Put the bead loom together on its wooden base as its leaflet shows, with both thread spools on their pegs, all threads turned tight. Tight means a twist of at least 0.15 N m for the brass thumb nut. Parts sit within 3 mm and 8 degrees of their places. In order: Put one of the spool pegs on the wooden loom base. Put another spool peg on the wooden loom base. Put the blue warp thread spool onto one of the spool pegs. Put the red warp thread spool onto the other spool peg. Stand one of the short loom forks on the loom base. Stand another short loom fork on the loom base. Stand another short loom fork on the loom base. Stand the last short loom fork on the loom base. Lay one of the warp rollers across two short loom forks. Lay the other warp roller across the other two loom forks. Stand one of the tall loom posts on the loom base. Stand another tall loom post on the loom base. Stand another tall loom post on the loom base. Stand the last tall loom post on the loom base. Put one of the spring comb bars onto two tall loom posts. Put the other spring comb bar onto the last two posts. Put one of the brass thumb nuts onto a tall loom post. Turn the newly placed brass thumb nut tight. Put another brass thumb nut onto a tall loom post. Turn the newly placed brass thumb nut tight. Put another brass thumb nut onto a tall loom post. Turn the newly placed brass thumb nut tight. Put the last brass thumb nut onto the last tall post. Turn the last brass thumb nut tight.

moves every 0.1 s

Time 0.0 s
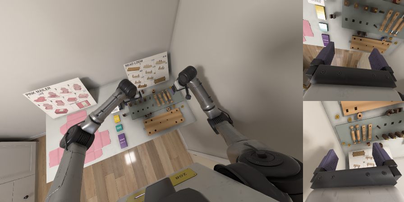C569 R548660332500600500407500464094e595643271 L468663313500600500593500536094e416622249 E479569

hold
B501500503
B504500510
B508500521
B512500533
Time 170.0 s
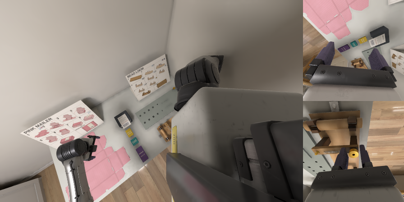C569 R589718291500600500568500426034e587616350 L416664240500600500507500600094e451622166 E414569

R500499499500487500500
R500499499500463500500
R499500500500445500500
R499500501500439500500
R500500500500438500500e473514507
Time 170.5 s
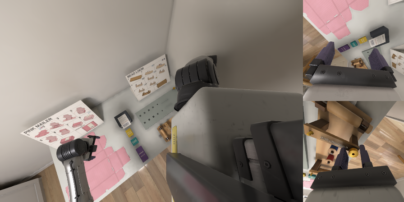C569 R589718291500600500599500483034e580619353 L416664240500600500507500600094e451622166 E414569

R500500500500438500500
R499500500501438500500
R500500500501438500500
R500500499500438500500
R500500500500438499500
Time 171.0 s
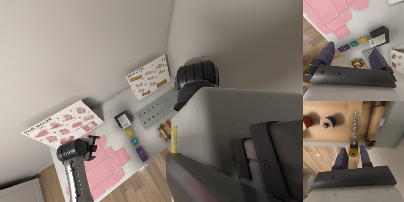C569 R590722290499600500560500580034e570629354 L417668239500600500507500600094e452626166 E414569

R500500500500438499500
R500500500500438500500e475513499
R500500500500438500500
R500500500500438500500
R500500499500438500500
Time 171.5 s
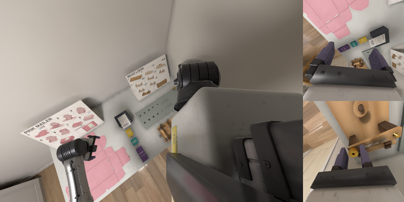C569 R590721290500600500456500590034e558635353 L417667239500600500507500600094e452626166 E414569

R500500500500438500500
R500500500500451500466
R500500500500474499500
hold
hold
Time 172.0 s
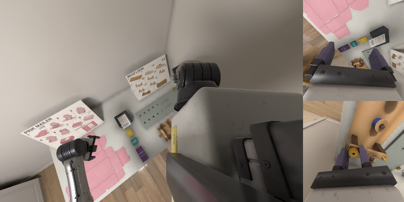C569 R590721290500600500409500542026e550639351 L417667239500600500507500600094e452626166 E414569

hold
hold
R500500500500514501500
R500500500500537500500e513494503
R500500500500555500500
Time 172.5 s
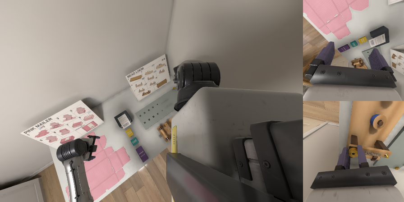C569 R590721290500600500421500562023e553638352 L417667239500600500507500600094e452626166 E414569

R500500500500561500500
R500500500500562500500
R500500500500562500500
R500500500500562500500
R500500500500562500500
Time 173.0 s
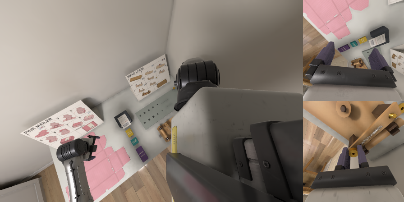C569 R590722290500600500519500598023e565631354 L417667239500600500507500600094e452626166 E414569

R500500500500562500500e520490499
R500500500500562500500
R500500500500562500500
R500500500500563500500
R500500500500563500500
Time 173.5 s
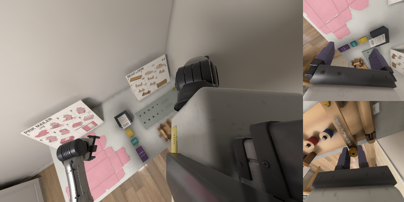C569 R590722290500600500596500527023e577626353 L417668239500600500507500600094e452626166 E414569

R500500500500562500500
R500500500500561500500e521490493
R500501500500562500500
R500500500500549500500
R500500500500526500500
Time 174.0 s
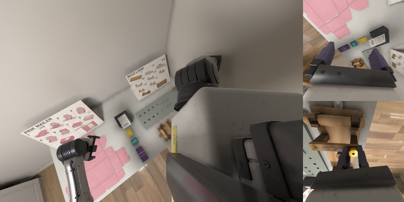C569 R590722290500600500572500431023e588620349 L417668239500600500507500600094e452626166 E414569

hold
hold
R500500500500500500510
hold
hold
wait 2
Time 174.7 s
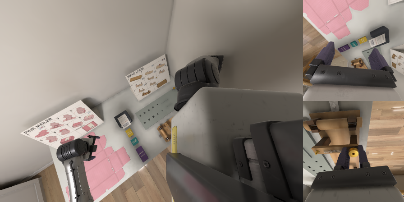C569 R590722290500600500567500426031e589619349 L417667239500600500507500600094e452626166 E414569

hold
R500500500500496500500
R500500500500475500500
R500500500500453500500
R500500500500440500500
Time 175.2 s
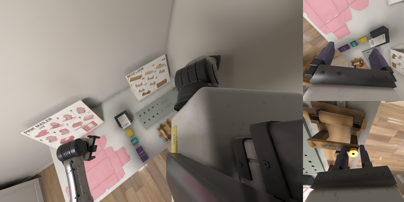C569 R590722290499600500588500452033e585621351 L417667239500600500507500600094e452626166 E414569

R500500500500438499500
R500500500500438500500e474514506
R500500500500438500500
R500500500500438500500
R500500500500438500500
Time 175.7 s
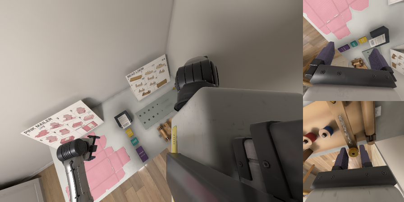C569 R590722290500600500583500556033e573628354 L417668239500600500507500600094e452626166 E414569

R500500500500438500500
R500500500500438500500
R500500500501438500500e475513499
R500500500500438500500
R499501499500438500500
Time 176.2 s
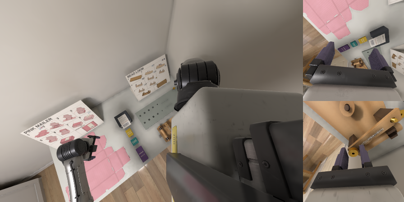C569 R590722290499600500487500599033e561634354 L417668239500600500507500600094e452626166 E414569

R500500500500438499500
R500500500500438500500
R500500500500442500467
R500500500500462500500
R500500500
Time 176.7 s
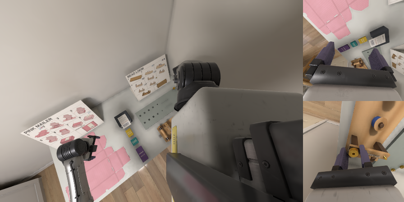C569 R590722290500600500410500544033e551639351 L417668239500600500507500600094e452626166 E414569

hold
R500500499500500500500
hold
R500500499500504500500
R500500499500525500500
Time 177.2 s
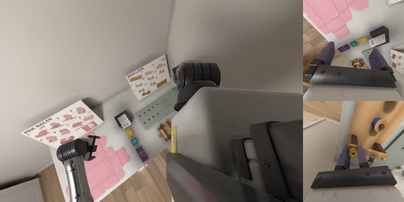C569 R590722290500600500410500544024e551639351 L417668239500600500507500600094e452626166 E414569

R500500500500547500500e517492505
R500500500500560500500
R500500500500562500500
R500500500500562500500
R500501500500562500500
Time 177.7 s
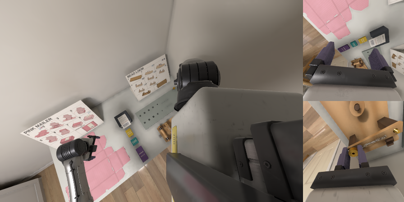C569 R589718291500600500485500599024e560630355 L416664240500600500507500600094e451622166 E414569

R500501500500562500500
R500501500500562500500
R500501500500562500500e520489499
R500500500500562500500
R500500500500562500500
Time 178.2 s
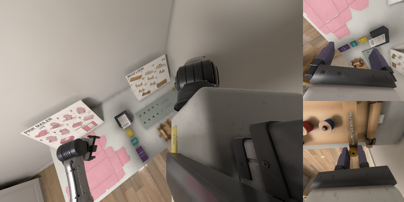C569 R590722290500600500582500557024e573628354 L417668239500600500507500600094e452626166 E414569

R500500500500563500500
R500500500500562500500e522489495
R500501500501562500500
R500501500501562500500
R500500500500558500500
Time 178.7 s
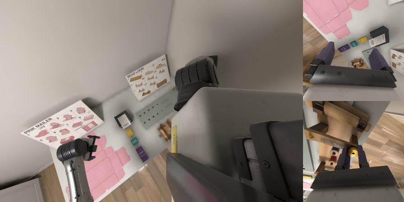C569 R590722290500600500588500452024e585621351 L417668239500600500507500600094e452626166 E414569

R500500501500538500500
hold
R500500500500503500500
hold
hold
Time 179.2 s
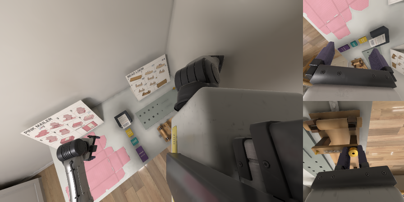C569 R590722290500600500567500426024e589619349 L417668239500600500507500600094e452626166 E414569

R500500500500499500510
hold
hold
hold
hold
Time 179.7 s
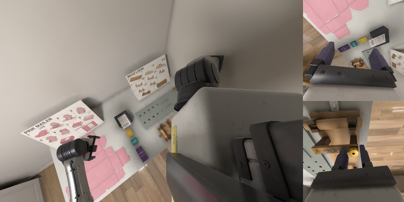C569 R590722290500600500567500426034e589619349 L417668239500600500507500600094e452626166 E414569

hold
R500500500500496500500
R500500500500476500500e487507505
R500500500500453500500
R499501501500440500500
R500500500500439500500
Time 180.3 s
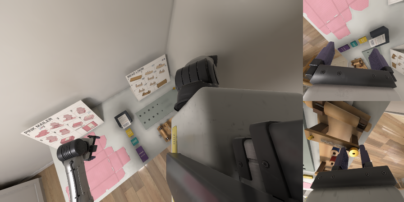C569 R590722290500600500596500472034e582623352 L417668239500600500507500600094e452626166 E414569

R501500500500438500500
R500500500500438500500
R500500499500438500500e475513504
R500500500500438500500
R500500500500438500500
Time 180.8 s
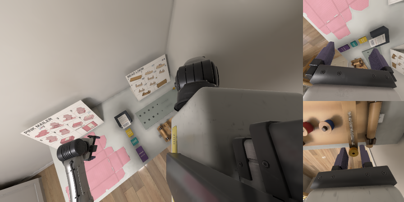C569 R590722290500600500568500573034e570629354 L417668239500600500507500600094e452626166 E414569

R500500500500438500500
R500500500500438500500
R500500500500438500500
R500500500500438500500e475513497
R500500499500438500500
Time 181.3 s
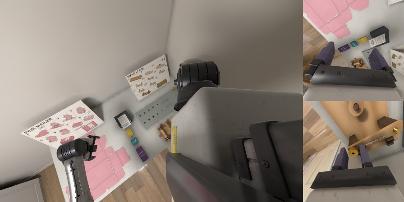C569 R590722290500600500466500594034e559635353 L417668239500600500507500600094e452626166 E414569

R499500499500438500500
R500500500501442500466
R500500500501462500500
R500501500500485499500
R501500500
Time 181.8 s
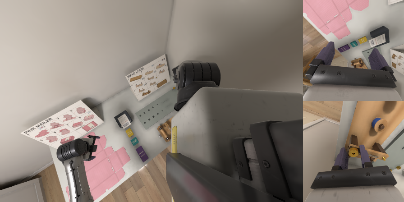C569 R590722290500600500409500543034e550639351 L417668239500600500507500600094e452626166 E414569

R500500500500500500500
hold
R500500500500504500500
R500500500500525500500
R500500500500547500500
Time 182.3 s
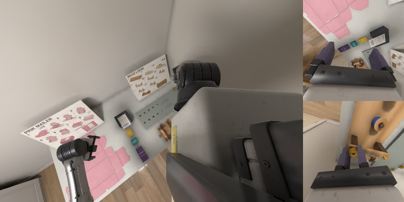C569 R590722290500600500416500554023e552639352 L417667239500600500507500600094e452626166 E414569

R500500500500560500500
R500500500500562500500e522489505
R500500500500562500500
R500500500500562500500
R500500500500562500500
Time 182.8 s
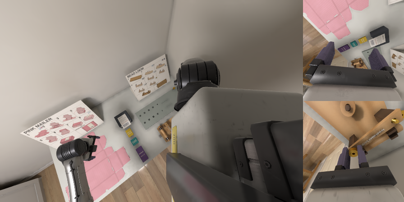C569 R589718291500600500507500600023e562629355 L416664240500600500507500600094e451622166 E414569

R500500500500562500500
R500500500500562500500
R500500500501563500500e520490498
R500500500501562500500
R500500500500562500500
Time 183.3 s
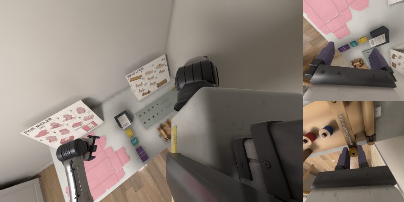C569 R589718291500600500592500538023e573623355 L416664240500600500507500600094e451622166 E414569

R500500500500563500500
R500500500500562500500
R500500500500562500500
R500500500500558500500e522488492
R500500500500538500500
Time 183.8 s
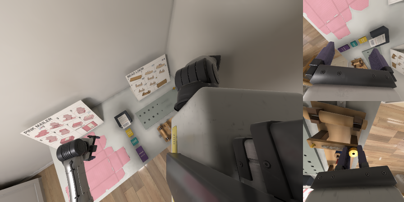C569 R589718291500600500577500436023e586617351 L416664240500600500507500600094e451622166 E414569

hold
hold
R500500500500500500500
hold
R500500500500500500510
hold
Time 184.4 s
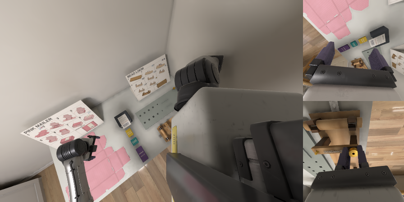C569 R590722290500600500567500426023e589619349 L417667239500600500507500600094e452626166 E414569

hold
hold
R500500500500496500500
R500500500500475500500
R500500500500453500500
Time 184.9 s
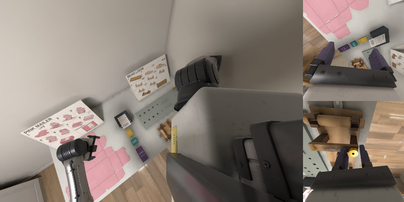C569 R590722290500600500582500443033e587620350 L417667239500600500507500600094e452626166 E414569

R499500500500441500500
R500500500500438500500
R500500500500438500500e474513507
R500500500500438500500
R500500500500438500500
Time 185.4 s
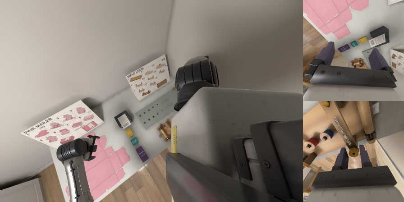C569 R590722290500600500588500547033e575626353 L417667239500600500507500600094e452626166 E414569

R501499500500438500500
R501500500500438500500
R500500500500438500500e475513500
R499500500501438500500
R499500500501438500500
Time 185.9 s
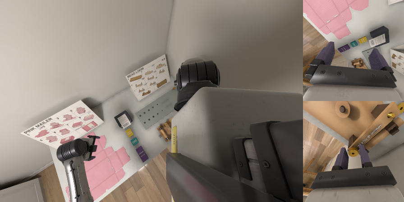C569 R590722290499600500498500600033e563632354 L417667239500600500507500600094e452626166 E414569

R500500499500438499500
R500500499500438499500
R500500500500438500500
R500500500500442500467
R500500500500463500500
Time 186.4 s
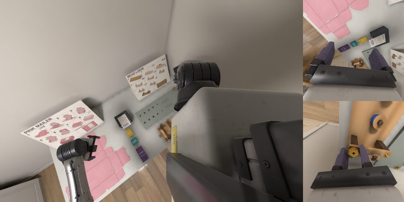C569 R590722290500600500412500547033e552638352 L417668239500600500507500600094e452626166 E414569

R500500500500485500500
R501500500
hold
hold
R500500500500505500500
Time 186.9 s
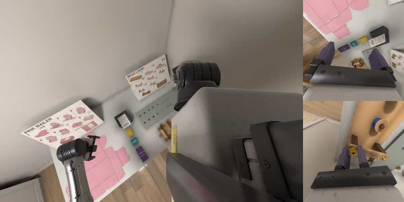C569 R590721290500600500410500543024e551639351 L417668239500600500507500600094e452626166 E414569

R500500500500525500500e507496502
R500500500500547500500
R500500500500559500500
R500501500500562500500
R500501500500562500500
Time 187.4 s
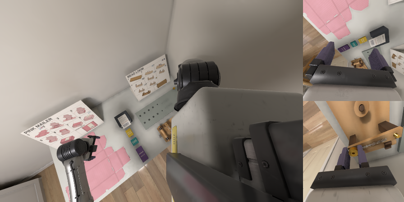C569 R590722290500600500475500597024e559635353 L417668239500600500507500600094e452626166 E414569

R500501500500562500500
R500501500500562500500
R500501500500563500500e521490500
R500501500500562500500
R499501500500562500500
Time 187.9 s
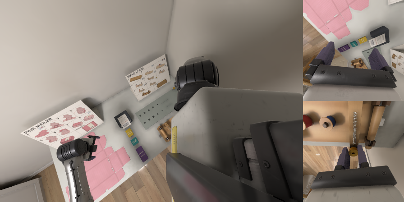C569 R590722290500600500575500566024e571629354 L417668239500600500507500600094e452626166 E414569

R500501500500562500500
R500501500500562500500
R500501500500562500500
R500501500500562499500e521490494
R500501500500562499500
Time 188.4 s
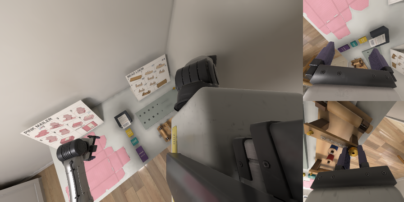C569 R590722290500600500593500462024e583622352 L417668239500600500507500600094e452626166 E414569

R500501500500558500500
R500501500501538500500
hold
R500501500
hold
R500500500500500500510
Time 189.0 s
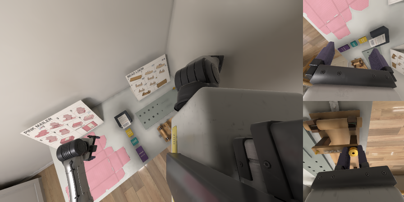C569 R589718291500600500567500426024e588616350 L416664240500600500507500600094e451622166 E414569

hold
R500501500500499500500
hold
R500500499500495500500
R500499499500476500500
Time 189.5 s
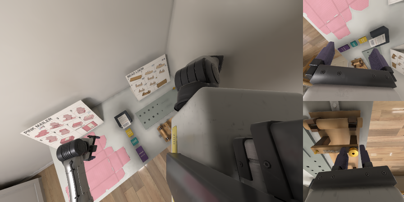C569 R589718291500600500571500430034e587616350 L416664240500600500507500600094e451622166 E414569

R500500500500453500500
R500500501500441500500e473513510
R500500500500438500500
R500500500500438500500
R500500500500438499500
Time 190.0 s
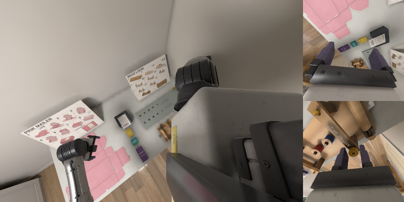C569 R590722290500600500597500526034e577625353 L417668239500600500507500600094e452626166 E414569

R500500500500438499500
R500500500500438500500
R500500500500438500500
R500500500500438500500e475513500
R499500500500438500500
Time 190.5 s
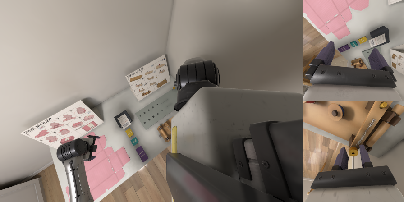C569 R590722290500600500520500598034e566631354 L417668239500600500507500600094e452626166 E414569

R500500500500438500500
R501500499500438499500
R500500499500438500500
R499500500500438500500
R500500501500442500466e475513493
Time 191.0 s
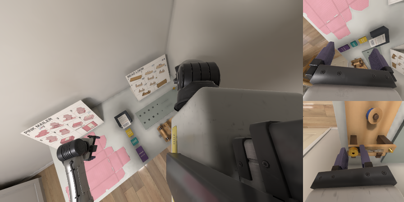C569 R590722290500600500422500562034e554637352 L417668239500600500507500600094e452626166 E414569

R500500500500462500500
R500501500500485500500
hold
hold
R500500499
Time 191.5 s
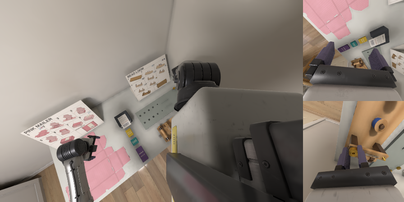C569 R590722290500600500410500543023e550640351 L417668239500600500507500600094e452626166 E414569

R500500499500504500500
R500500499500524500500
R500500500500547500500
R500500500500560500500
R500500500500562500500
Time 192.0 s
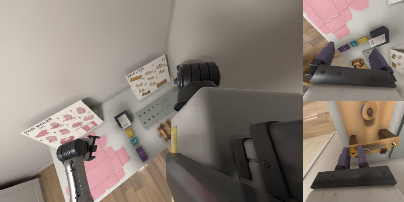C569 R590722290500600500455500589022e557636353 L417668239500600500507500600094e452626166 E414569

R500500500500562500500
R500500500500562500500
R500500500500563500500e520489502
R500500500500562500500
R500500500500562500500
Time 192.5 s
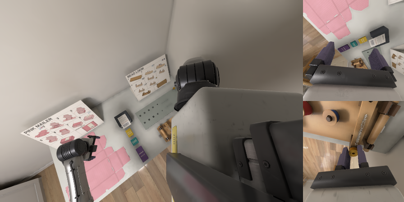C569 R590722290500600500559500581022e568630354 L417668239500600500507500600094e452626166 E414569

R500500500500562500500
R500500500500563500500
R500500500500562500500
R500500500500562500500e521489495
R500500500500562500500
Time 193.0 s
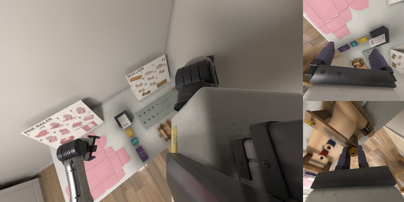C569 R590722290500600500599500484022e580624352 L417668239500600500507500600094e452626166 E414569

R500500500500562500500
R500500500500558500500
R500500500500538500500
hold
hold
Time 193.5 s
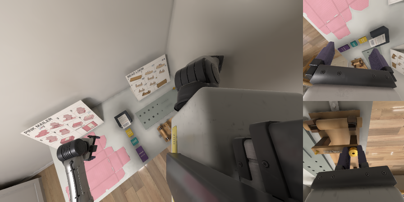C569 R590722290500600500567500426022e589619349 L417668239500600500507500600094e452626166 E414569

R500500500500500499500
hold
R500500500500500500500
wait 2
R500500500500500500511
hold
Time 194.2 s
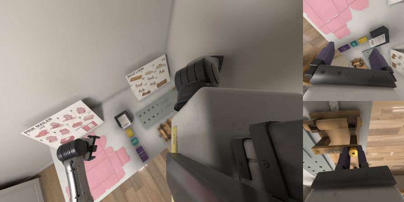C569 R590722290500600500567500426022e589619349 L417668239500600500507500600094e452626166 E414569

hold
hold
R500500500500496500500
R500500500500478500500
R500500500500458500500e480510508
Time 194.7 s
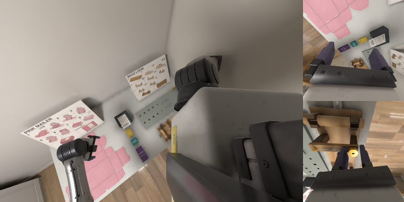C569 R590722290500600500580500441033e588620349 L417668239500600500507500600094e452626166 E414569

R500500500500448500500
R500500500500445500500
R500500500500445500500
R500499501500444500500
R500499500500445500500
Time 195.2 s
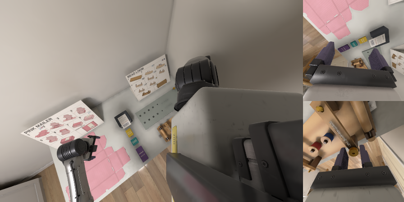C569 R590722290500600500594500534033e577626353 L417668239500600500507500600094e452626166 E414569

R500500500500445500500
R500501499500445500500e478513502
R500500500501445500500
R500500500500445500500
R500500500500445499500
